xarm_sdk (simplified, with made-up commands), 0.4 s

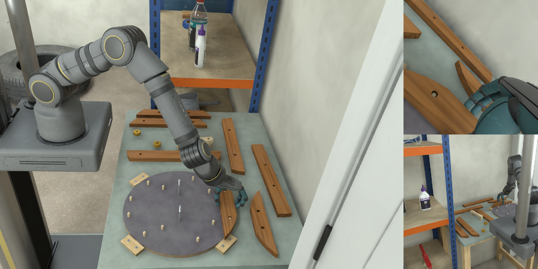R 551 -191 33, 1 0 -100, 100 1 1, 43, tips 13 9 105, 18 64 106, 3 65 105. Base. Camera 379 -878 759, 9 81 -58, 100 -6 7
arm.set_servo_cartesian([551.3, -191.4, 33.2, 179.6, -0.2, 90.4])
arm.set_gripper_position(453)
arm.move_thumb(12.5, 9.1, 104.7)
arm.move_index(17.9, 64.3, 105.6)
arm.move_middle(3.0, 65.0, 105.4)
base.move(0.0, 0.0, 0.0)

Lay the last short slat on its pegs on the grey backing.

arm.set_servo_cartesian([589.1, -211.0, 66.3, 179.7, -0.3, 90.4])
arm.set_gripper_position(602)
arm.move_thumb(12.5, 4.2, 104.7)
arm.move_index(17.9, 73.9, 105.6)
arm.move_middle(3.0, 73.4, 105.4)
base.move(0.0, -0.1, 0.0)
